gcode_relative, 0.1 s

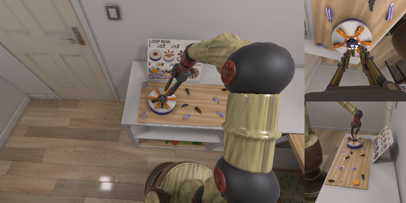R 521 285 166, -28 28 -92, -71 -70 1, 31. Base. Camera 39 217 849, 48 17 -86, 34 -94 0

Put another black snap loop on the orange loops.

G91 G1 X13.4 Y-20.0 Z-0.6 A-1.1 B-0.6 C-0.7 S33.5
